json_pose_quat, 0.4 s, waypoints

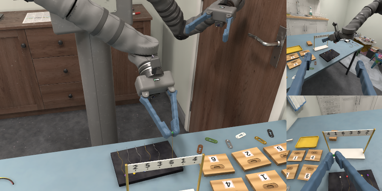R 660 80 938, 82 1 -57, 2 -100 0, 4. L 351 346 1065, 57 -78 -26, -80 -60 1, 124. Camera 1124 -150 1379, -80 27 -54, 33 95 -1
{"right": {"position": [0.660, 0.080, 0.938], "rotation": [0.002, -0.886, -0.008, -0.463], "gripper": 0.004}, "left": {"position": [0.351, 0.346, 1.065], "rotation": [0.278, 0.710, -0.352, 0.542], "gripper": 0.124}}

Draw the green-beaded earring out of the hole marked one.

{"right": {"gripper": 0.002}}
